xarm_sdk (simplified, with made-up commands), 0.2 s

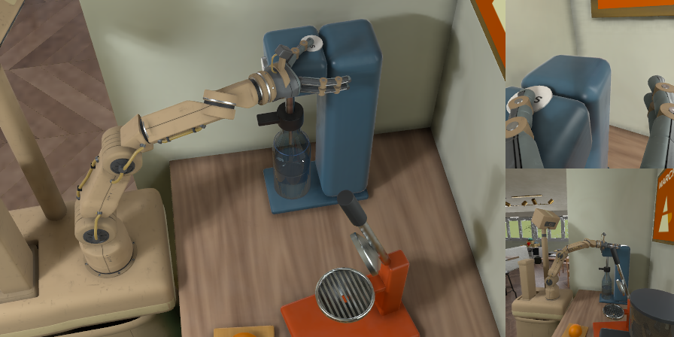R 557 71 491, 93 35 -10, 35 -94 -3, 106, tips 0 -62 123, 10 62 123, -10 61 123. Camera 307 -906 1540, 6 59 -81, 98 -17 -5
arm.set_servo_cartesian([556.7, 71.3, 491.5, -165.4, -84.2, 5.8])
arm.set_gripper_position(850)
arm.move_thumb(0.0, -61.9, 122.7)
arm.move_index(9.7, 61.6, 123.4)
arm.move_middle(-9.7, 61.1, 123.5)

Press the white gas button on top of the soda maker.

arm.set_servo_cartesian([557.0, 71.6, 489.8, -182.7, -83.7, 23.5])
arm.move_thumb(0.0, -64.8, 121.6)
arm.move_index(9.7, 62.6, 123.4)
arm.move_middle(-9.7, 63.1, 123.5)
